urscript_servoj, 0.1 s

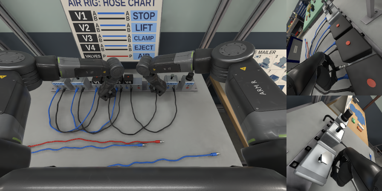R joints 90 10 -113 78 -91 94 -19, 464 -79 892, -5 17 -98, -6 -98 -17, 0, tips 17 38 106, 19 54 108, 7 45 62, -10 43 56, -22 42 51. L joints 89 29 -110 91 -94 96 -20, 431 193 888, -10 -20 -98, 19 -97 18, 0, tips 15 -39 106, 19 -54 108, 7 -45 63, -10 -43 55, -22 -42 50. Torso joints 345. Base. Head 0 54. Camera 67 0 1426, 58 0 -82, 0 -100 0
servoj([1.5781, 0.1712, -1.9719, 1.3640, -1.5938, 1.6418, -0.3381]) # right
rq_move(255) # right
set_thumb([0.017, 0.038, 0.106]) # right
set_index([0.019, 0.054, 0.108]) # right
set_middle([0.007, 0.045, 0.062]) # right
set_ring([-0.010, 0.043, 0.056]) # right
set_little([-0.022, 0.042, 0.051]) # right
servoj([1.5492, 0.5132, -1.9281, 1.5874, -1.6328, 1.6833, -0.3414]) # left
rq_move(255) # left
set_thumb([0.015, -0.039, 0.106]) # left
set_index([0.019, -0.054, 0.108]) # left
set_middle([0.007, -0.045, 0.063]) # left
set_ring([-0.010, -0.043, 0.055]) # left
set_little([-0.022, -0.042, 0.050]) # left
set_torso([0.345])
set_base([0.000, 0.000, 0.0000])
set_head([-0.0011, 0.9438])

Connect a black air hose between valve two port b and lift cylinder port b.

servoj([1.5779, 0.1656, -1.9702, 1.3345, -1.5988, 1.6396, -0.3587]) # right
set_thumb([0.021, 0.061, 0.089]) # right
set_index([0.024, 0.032, 0.091]) # right
set_middle([0.007, 0.045, 0.063]) # right
set_ring([-0.011, 0.042, 0.056]) # right
servoj([1.5481, 0.5116, -1.9282, 1.5821, -1.6324, 1.6830, -0.3453]) # left
rq_move(254) # left
set_thumb([0.021, -0.061, 0.090]) # left
set_index([0.024, -0.032, 0.091]) # left
set_little([-0.021, -0.042, 0.050]) # left
set_head([-0.0033, 0.9428])
